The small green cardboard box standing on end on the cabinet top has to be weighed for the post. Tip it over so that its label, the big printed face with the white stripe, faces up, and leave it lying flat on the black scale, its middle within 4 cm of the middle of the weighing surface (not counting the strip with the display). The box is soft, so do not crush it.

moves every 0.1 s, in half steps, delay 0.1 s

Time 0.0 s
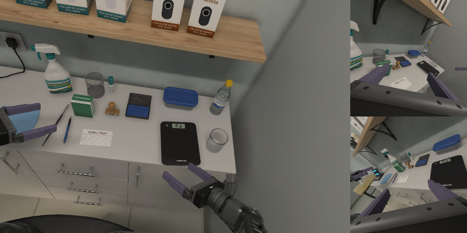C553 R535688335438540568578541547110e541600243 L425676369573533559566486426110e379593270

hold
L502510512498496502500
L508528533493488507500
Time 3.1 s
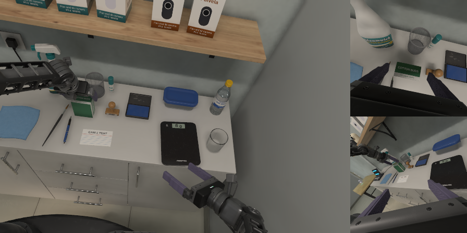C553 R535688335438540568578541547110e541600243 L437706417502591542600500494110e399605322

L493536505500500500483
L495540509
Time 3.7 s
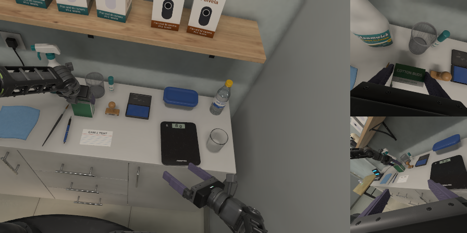C553 R535688335438540568578541547110e541600243 L437716420502591541600500494085e401610328

hold
hold
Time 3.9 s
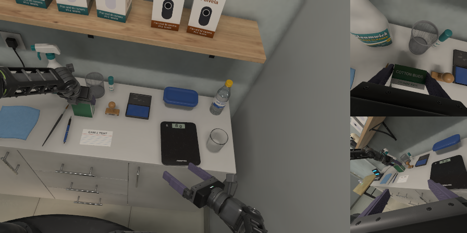C553 R535688335438540568578541547110e541600243 L437718421502591541600500495085e401611329

hold
hold
L498498498500500498493
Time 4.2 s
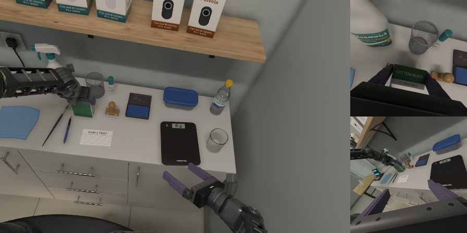C553 R535688335438540568578541547110e541600243 L437718421502591541600500494085e402611329

hold
L498498500500500500500
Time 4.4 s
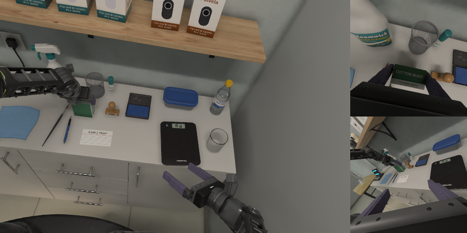C553 R535688335438540568578541547110e541600243 L437718421503591541600500494085e401611329

hold
hold
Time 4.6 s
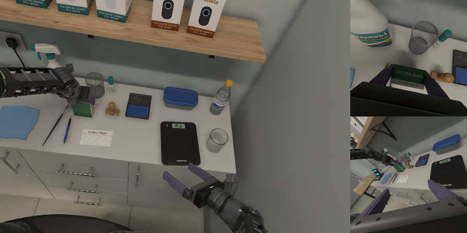C553 R535688335438540568578541547110e541600243 L437717421502591541600500494080e401611329

L498498498500500500497
L498488498
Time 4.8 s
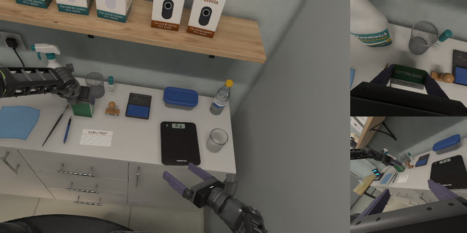C553 R535688335438540568578541547110e541600243 L437717421502591541600500494079e401611329

L498472498
L499456494502498498496
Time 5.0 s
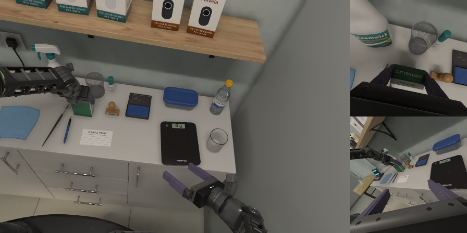C553 R535688335438540568578541547110e541600243 L437716421502591541600500494079e401611329

L498444488500500498509
R498498498 L498434482500500500500
